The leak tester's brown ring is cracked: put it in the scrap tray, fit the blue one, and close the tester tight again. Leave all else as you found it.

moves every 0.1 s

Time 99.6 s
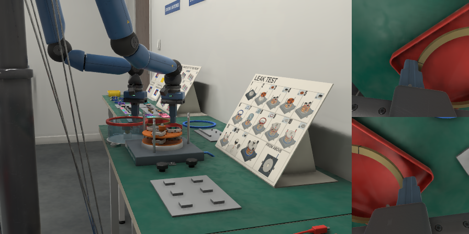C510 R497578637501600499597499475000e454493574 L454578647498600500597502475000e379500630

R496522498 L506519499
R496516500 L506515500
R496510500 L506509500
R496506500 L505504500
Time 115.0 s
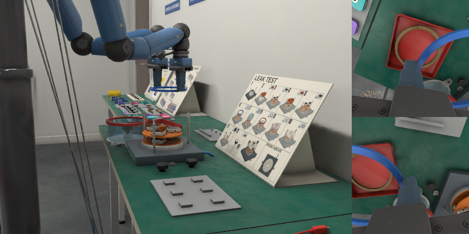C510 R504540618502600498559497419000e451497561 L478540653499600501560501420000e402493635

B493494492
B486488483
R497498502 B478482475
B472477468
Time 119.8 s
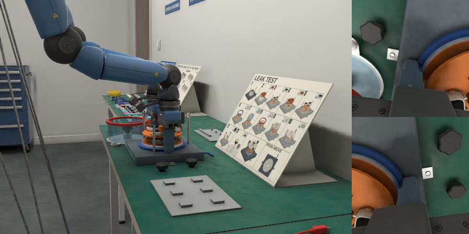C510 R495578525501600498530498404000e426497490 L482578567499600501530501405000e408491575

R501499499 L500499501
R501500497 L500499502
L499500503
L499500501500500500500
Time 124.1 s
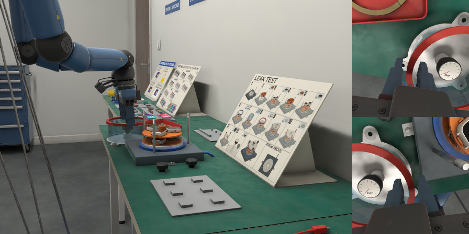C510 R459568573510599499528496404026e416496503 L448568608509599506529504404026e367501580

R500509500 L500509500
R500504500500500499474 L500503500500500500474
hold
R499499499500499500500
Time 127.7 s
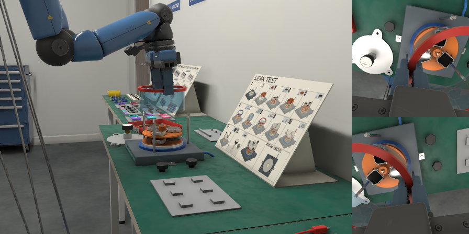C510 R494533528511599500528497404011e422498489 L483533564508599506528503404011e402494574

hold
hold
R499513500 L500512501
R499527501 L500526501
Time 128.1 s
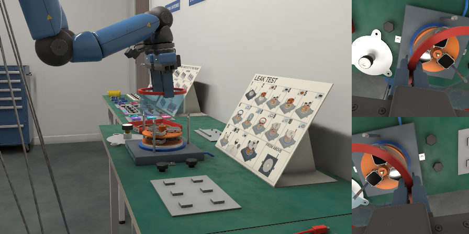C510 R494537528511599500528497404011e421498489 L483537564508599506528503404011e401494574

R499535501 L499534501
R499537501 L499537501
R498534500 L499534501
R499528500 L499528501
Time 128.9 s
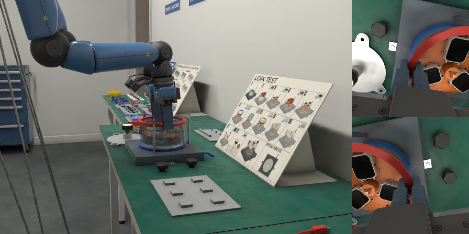C510 R494561528511599500529497404011e419499487 L483561564508599505528503404011e400495574

R499506500 L500505501
R499502500499500500516 L500501501501500499515
hold
L500499500502499500500
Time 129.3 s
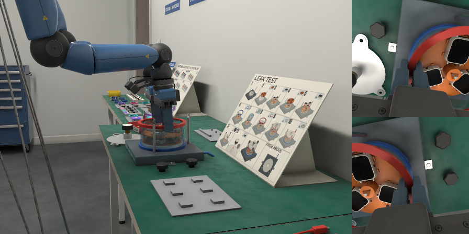C510 R494562528511599500529497404011e419499487 L483562564509599505528503404015e399495574

hold
L499500500501499500500
hold
R500500500
hold
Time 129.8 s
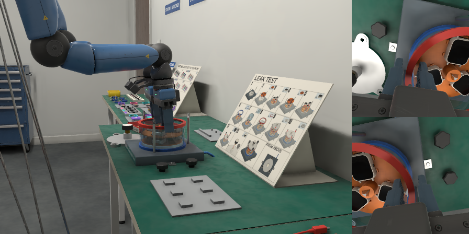C510 R494562528511599499529496404027e419499488 L483562564509599507529504404026e400495574

hold
R500492500 L500489500
R500483500500500500524 L499478501500500500534
R500478498500500501500 L496470503499497500500
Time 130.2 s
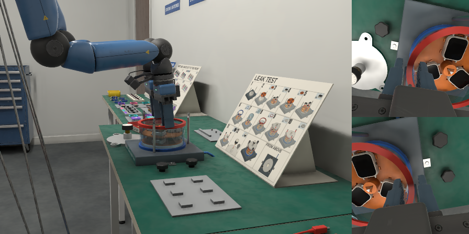C510 R494557528511599499529496404027e419499488 L483556564509599507530504405026e399495574

R499476495 L491468508499493501500
R498476489500500502500 L478477520498488501500
R497479482500500503500 L465489531497483502500
R496485472500500504500 L458498537497480502500
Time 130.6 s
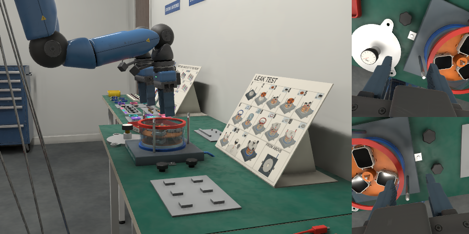C510 R493547522508600500529497404051e418499486 L472547574506600504549501413060e391498577

R495492464500500505500 L457504539497479502500
R495496465501501504500 L459516537497477503500
R497498470500501503500 L464527531497476503500
R498500476500500503500 L476534520498479503500
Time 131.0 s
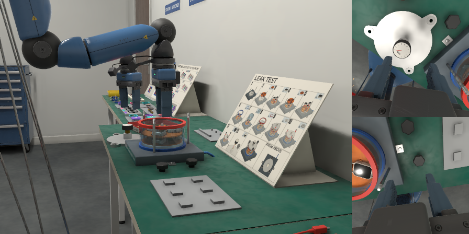C510 R491546507502600500528500404051e416500483 L455555589502600501575499434060e376500580

R499500482500500502500 L487536511499483502500
R499500487 L495528505499490501500
R499500491499500501500 L498518501500495501500
R499500495 L500509500
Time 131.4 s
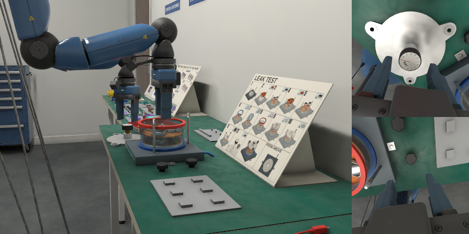C510 R491546502500600500528500404051e415500481 L453566591500600500584500445060e374501581

L500503500
hold
hold
L500510500500500500495
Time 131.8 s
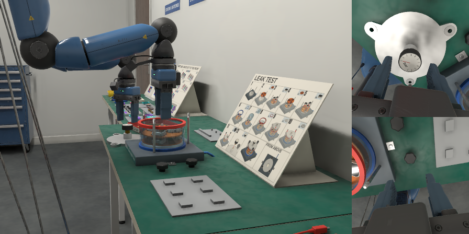C510 R491546502500600500528500404051e415500481 L453567591500600500584500445060e374501581

L499521500
L499521500
L500514500
L500508500
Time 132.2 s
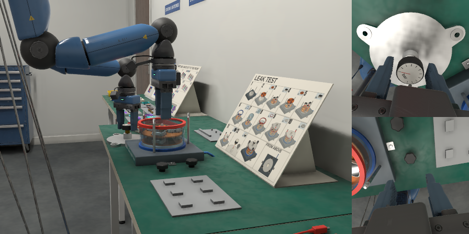C510 R491546502500600500528500404051e415500481 L453575591500600500584500445055e375500581

L500503500500501500460
L500500500500500500460
L500500500500499500460
L500499500500500500490
L500499500500500500490
L500499500500500500490
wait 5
L500497500
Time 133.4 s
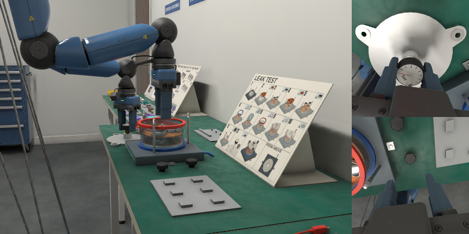C510 R491546502500600500528500404051e415500481 L453576591500600500584500445040e376500581

L500494500
L500487500
L500479499500499499500
L500466499
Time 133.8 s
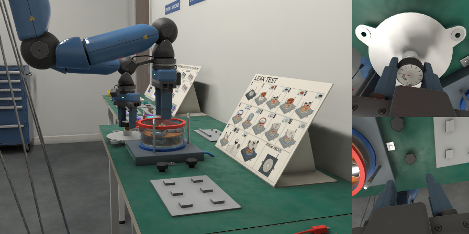C510 R491546502500600500528500404051e415500481 L453571591500600500584500445040e374501581

L500457499500499500500
L503451496500498500500
L507449491500497500500
L512450485500496500500
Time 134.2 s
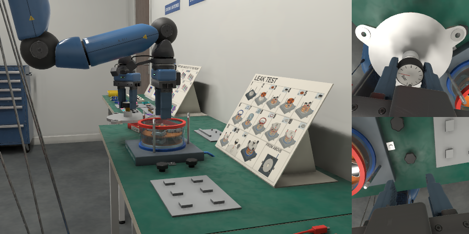C510 R491546502500600500528500404051e415500481 L454551589500600500585500448040e375500581

L517453478500496500500
L523462470500497500500
L528472464500497500500
L530483461500497500500
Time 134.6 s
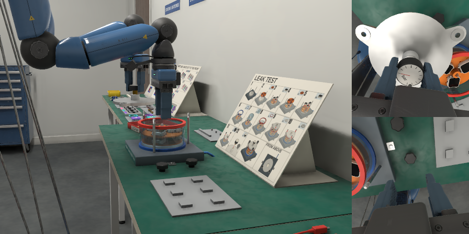C510 R491546502500600500528500404051e415500481 L464535577500600500588500453040e387499579

L530490461499497499500
L528494464499497499500
L525497467500498500500
L524499469500498500500
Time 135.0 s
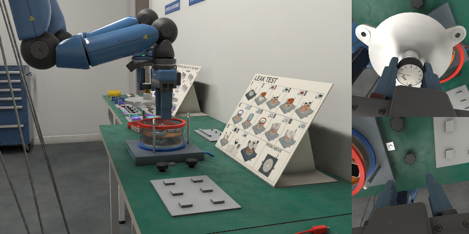C510 R491546502500600500528500404051e415500481 L477534561500600500590500456040e400494574

L523499470
L521500472500498499500
L518502476
L513503483499499499500
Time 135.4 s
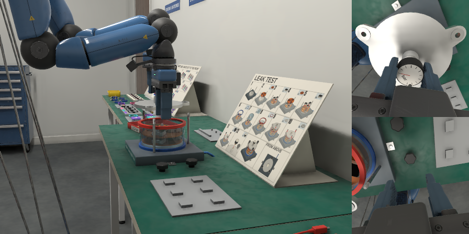C510 R491546502500600500528500404051e415500481 L486535549500600500591500459040e409489569

L507503490499499500500
R499499500 L502502496500499500500
L501499499
hold
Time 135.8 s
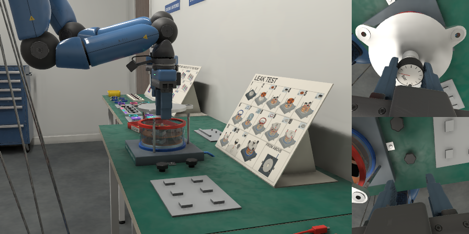C510 R491546502500600500528500404051e415500481 L488537546500600500592500460040e412488567

hold
hold
L499504500
L499511500
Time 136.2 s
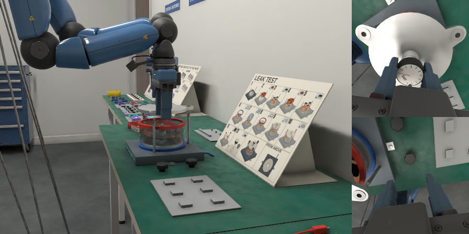C510 R491546502500600500528500404051e415500481 L488539546500600500592500460040e411488567

L499512500
L500508499
L500506499
L499506500
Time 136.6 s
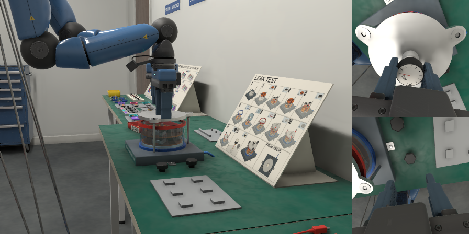C510 R491546502500600500528500404051e415500481 L488544546500600500592500460040e411488567

L499505500
L499504500
L500503500
L499503500
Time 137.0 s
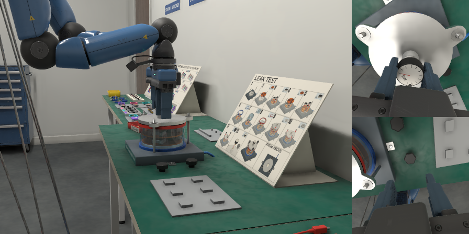C510 R491546502500600500528500404051e415500481 L488547546500600500592500460040e411489567

L500501500
hold
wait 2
L499500500500500500514
hold
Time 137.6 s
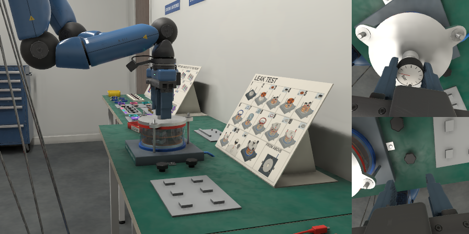C510 R491546502500600500528500404051e415500481 L488548546500600500592500460040e411488567

hold
L499499500
L499489500
L500479500500499500476
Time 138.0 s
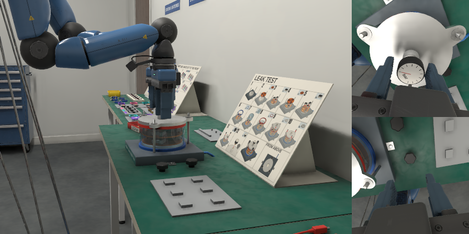C510 R491546502500600500528500404051e415500481 L488546546500600500592500460054e411488567

L500479500
L500484500
L500490500
hold
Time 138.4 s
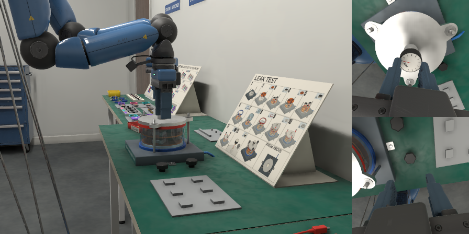C510 R491546502500600500528500404051e415500481 L488539546500600500592500461030e412488567

L500499500
hold
hold
R504500511500495500479 L499494510500494500520
R509500523500488500500 L499489522500486500500
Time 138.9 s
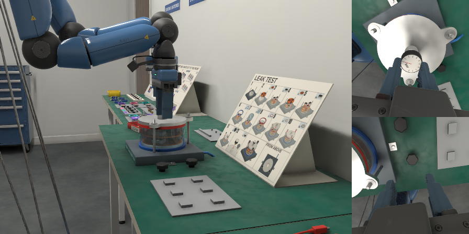C510 R492546505500600500534500406048e416500482 L488537549500600500594500467030e411488568

R514499535500482500500 L498491537500480500500
R516499543500479500500 L498496549500476500500
R519499549501476500500 L498505556500472500500
R520499550501475500500 L498514556500469500500
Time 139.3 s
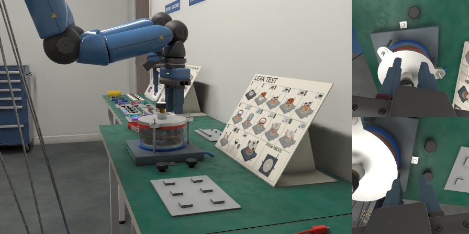C510 R500546524500600500563500422030e427497489 L487537571500600500600500506031e409491575

R519499547500476500500 L498530547500466500500
R517499543500478500500 L498545535500464500500
R515499538501480500500 L499553522501466500500
R513500534501482499500 L499556513501469500500
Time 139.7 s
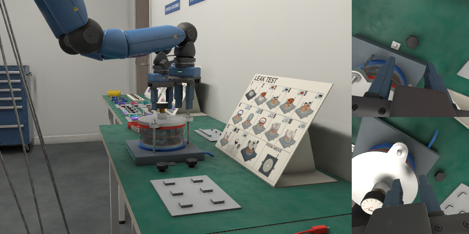C510 R507546543499600500585500447030e439491500 L486557585500600499584501555050e407492581

R511501528501485499500 L499550506501475500500
R509502523501488500500 L500541502500481499500
R506505515501492500500 L501529499500489499500
R503506508500495500500 L500518499500495499500
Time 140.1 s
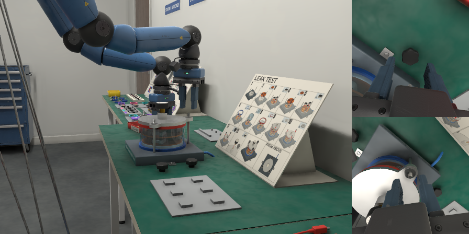C510 R510548552499600500592501461030e444486506 L486573586499600499567501574050e410490582

R501504503 L500508499
L499503499
hold
hold
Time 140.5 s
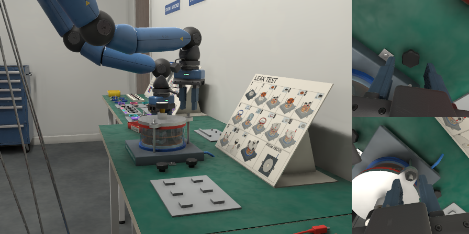C510 R510549552499600500593500462030e445485507 L486575586500600499567500574050e411490582

hold
hold
R500509500
R500517500500500499500
R500516500
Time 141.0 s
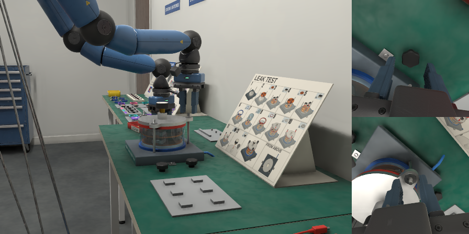C510 R511552552500600500593500462030e445485507 L486575586500600499567500574050e411490582

R500511500
R502505499
R504501498
hold
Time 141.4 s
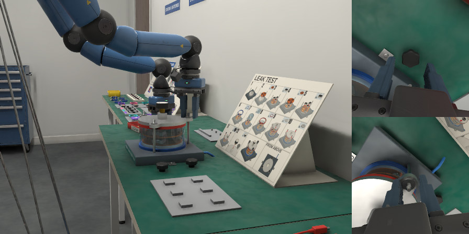C510 R511556552500600500593500462030e446484508 L486575586500600499567500574050e411490582

R502500499
hold
hold
R500499500
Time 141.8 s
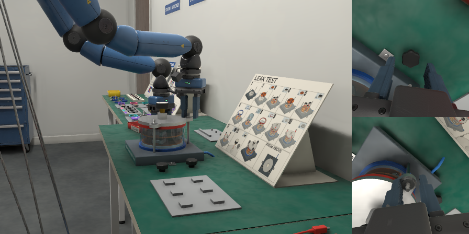C510 R512556552500600500593500462030e446484508 L486575586501600499567500574050e411490582

R499499500
hold
R499500500
hold
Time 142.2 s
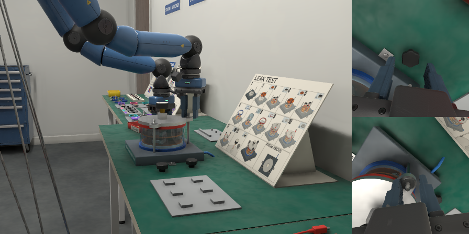C510 R512555552500600500593500462030e446484508 L486575585500600499567500574050e411490582

hold
R499489500
R499479499500499500521
R496474490500495500500
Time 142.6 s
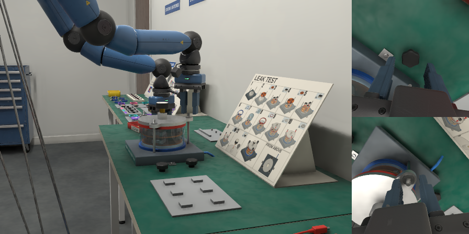C510 R511551552501600500593499463030e445485507 L486575586500600499567500574050e411490582

R491476478500490500500
R484486463500484500500
R478497450500478500500
R475504443500474501500
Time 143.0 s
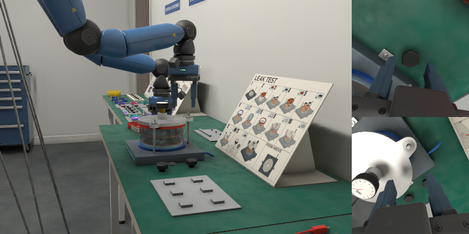C510 R505544537501600500599499485051e435493497 L486575586500600499567500574050e411490582

R475508442500471501500
R476516444500469500500
R477525448499467500500
R481535456499466500500
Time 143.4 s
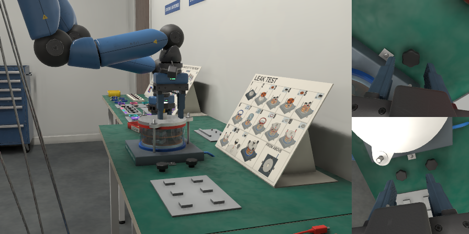C510 R495551512500600501595500532051e420499484 L486575585500600499567500574050e411490582

R485544465499467500500
R491545478500472500500
R496540490500479499500
R498530497499488499500
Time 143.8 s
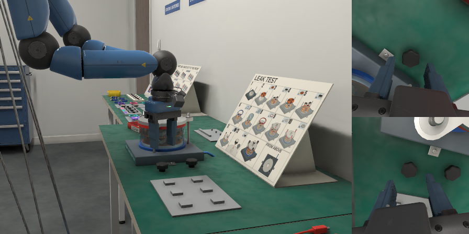C510 R491570502500600501573499568051e414500481 L486575585501600499567500574050e411490582

R499518499499495500500
R500508500
R500503500
hold
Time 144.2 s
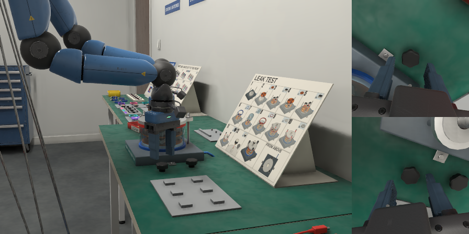C510 R490575502500600500570500571051e415500481 L486575586500600499567500574050e411490582

hold
R500511500500500500493 L500511500500500500494
R499522500 L500522500
R500522500 L500522500
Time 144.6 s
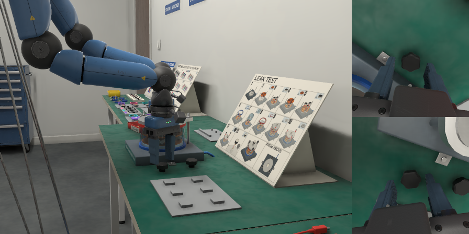C510 R490580502500600500570500571044e416500482 L486580585500600499567500574044e413488582

R501515501 L501515500
R500508500 L500509500
R499503500500500499480 L500503500500500500479
R499500500
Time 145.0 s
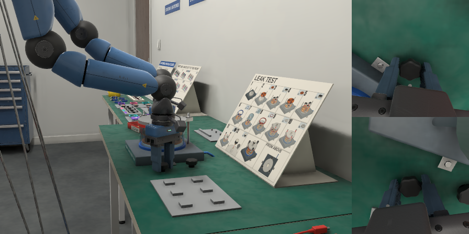C510 R491584502500600500570500571036e417500482 L487584586500600499567500574035e417486582

R499500500500499500500
hold
hold
R500496500500499500500 L500496500
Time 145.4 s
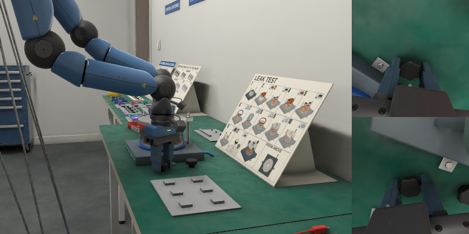C510 R490584502500600500570500572035e417500482 L486584586500600499567500574034e417486582

R500492500500498500500 L499491500500502500500
R499485500500498500500 L499484500
R499478500500498500500 L500476500500499500500
R499468500500496500500 L499465500500496500500
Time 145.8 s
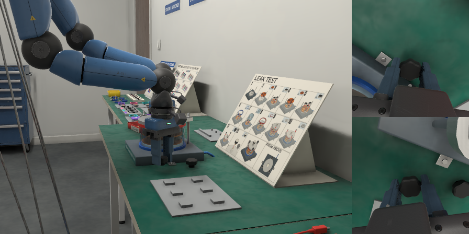C510 R490578502501600500568500574035e415500481 L486577586500600499568500574034e412489582

R499460501500494500500 L499456499500494500500
R499456503500492500500 L497452497500492501500
R498454506500490501500 L496452493500490501500
R496456512500489501500 L492454487500489501500
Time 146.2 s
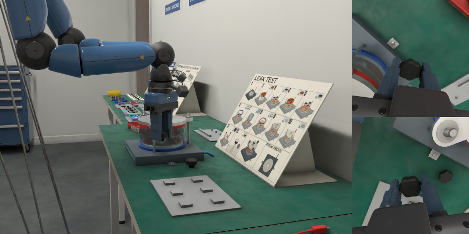C510 R490559503501600500558499581035e413500481 L485557584501600500558500581034e405492581

R495460518500488501500 L488459480500488501500
R492469525500488500500 L482472470500488501500
R490479531500489500500 L477486463500489500500
R489491532500491501500 L477497463500491500500
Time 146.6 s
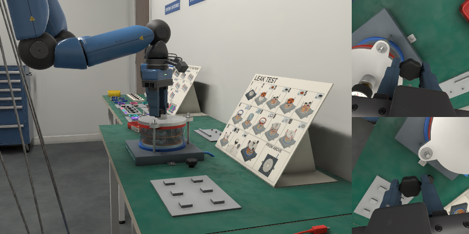C510 R486546514501600500543500590035e413500483 L478544572501600500543500590034e398495577

R490501529501492501500 L480503468500492501500
R494507521501494500500 L487507478500494501500
R497508512500496500500 L493509489499496500500
R499505505 L497506495499498500500
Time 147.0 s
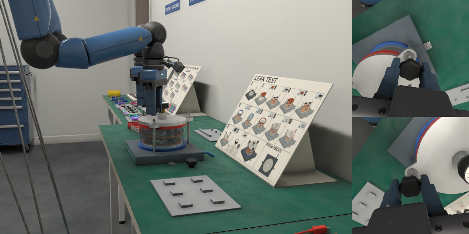C510 R483547523500600500534500594035e414500484 L472547562500600500535500594034e393497575

R500502502 L499503498
hold
hold
hold
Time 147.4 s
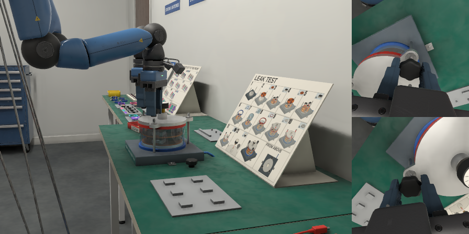C510 R483548523500600500534500594035e414500484 L472548562500600500534500594034e393497575

R500505500 L500503500
R500509500 L501507500
R500510499 L501508500
R500508499 L501506500
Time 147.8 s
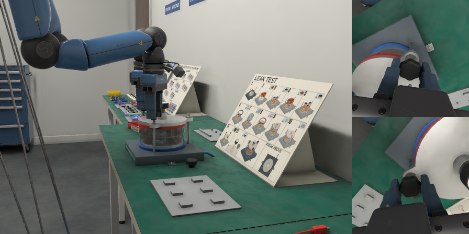C510 R483551523500600500534500594035e414500484 L472550562500600500534500594034e393497575

R500505500 L500505500
L500504500
L500503500
R499501499500500500500 L500502500
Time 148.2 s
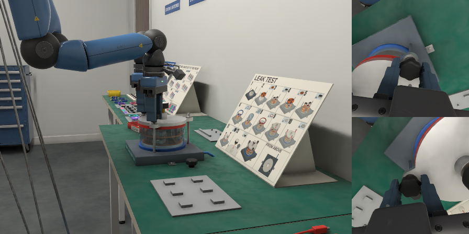C510 R483552524500600500534500594035e414500484 L472552562500600500534500594034e393497575

hold
hold
R499501499500524500500 L500500499500524500500
R499501499500548500500 L500500499500548500500
